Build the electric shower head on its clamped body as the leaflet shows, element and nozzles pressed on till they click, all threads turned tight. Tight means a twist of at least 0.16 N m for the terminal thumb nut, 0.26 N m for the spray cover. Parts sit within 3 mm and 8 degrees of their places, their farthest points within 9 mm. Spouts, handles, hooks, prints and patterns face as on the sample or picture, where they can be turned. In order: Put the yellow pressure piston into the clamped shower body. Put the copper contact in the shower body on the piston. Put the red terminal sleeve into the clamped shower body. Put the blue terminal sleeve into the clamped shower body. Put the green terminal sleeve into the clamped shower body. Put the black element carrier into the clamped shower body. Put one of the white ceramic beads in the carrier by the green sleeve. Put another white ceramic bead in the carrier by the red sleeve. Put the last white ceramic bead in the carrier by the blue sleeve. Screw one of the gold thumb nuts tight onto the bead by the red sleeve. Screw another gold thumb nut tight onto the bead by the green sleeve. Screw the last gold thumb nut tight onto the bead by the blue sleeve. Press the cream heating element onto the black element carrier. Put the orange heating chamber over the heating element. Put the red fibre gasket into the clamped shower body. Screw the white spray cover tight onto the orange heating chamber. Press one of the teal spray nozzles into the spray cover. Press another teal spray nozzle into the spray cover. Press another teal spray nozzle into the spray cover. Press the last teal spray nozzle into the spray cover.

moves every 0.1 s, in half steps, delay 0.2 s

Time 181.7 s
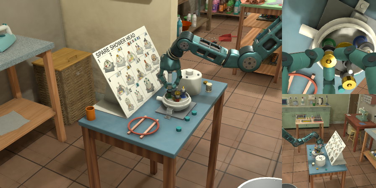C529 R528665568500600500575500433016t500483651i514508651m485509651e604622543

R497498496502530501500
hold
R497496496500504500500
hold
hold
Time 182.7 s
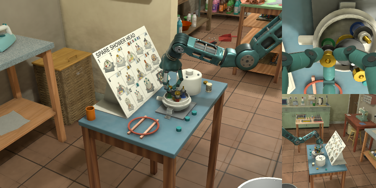C529 R528664567500600500544500410016t500481651i513508650m487508650e600619541

hold
Rt500522488i475486483m525486482
Rt500508496i491495495m509495495
Rt500499500i501500500m499500500
Rt500499500
Rt500499500i501500500m499501500
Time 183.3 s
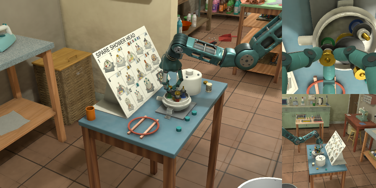C529 R528664567500600500543500410018t500480651i514508651m486508650e599619541

Rt500498500i501500500m499501500
Ri500500499
Rt500500499m499500499
R500500500500494500500t500501500
R500500500500460500500
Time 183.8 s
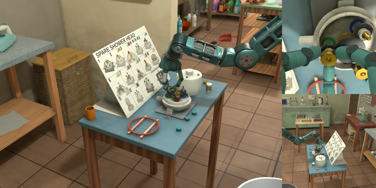C529 R528664567500600500543500410024t500478651i517510651m484509651e599619541

R502500501500424500500
R502498501500408500500
R500498500500412500500i499499499
R499500502499444502500
R499500502499478502500
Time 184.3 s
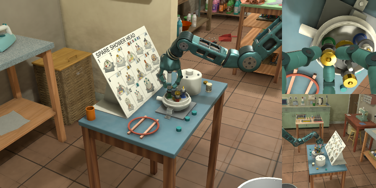C529 R528664567500600500587500451023t500478652i517510650m484510650e605623544

Ri499500500
hold
hold
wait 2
R502502501
Ri498499500
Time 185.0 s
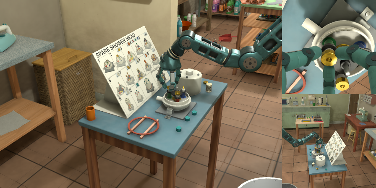C529 R528664567500600500591500460024t500478652i517510651m483510650e606623545

hold
Ri499500500
hold
Rt500503501i503502502m500500502
hold
Rt500504501m501499502
Rt500499500m503498501
Rm504498500
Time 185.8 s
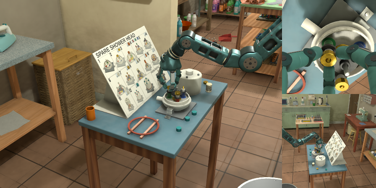C529 R528664567500600500591500459024t500481653i519511653m483510652e606624545

Rt500507497i493496497m506496497
R500500500t500516493i483490491m516491490
Rt500517493i482490490m518490489
R500498500500510500500t500519491i481489489m521488487
R500498500500530500500t500521489i478487486m524486484
R500498500500544500500t500523488i476487485m525485482
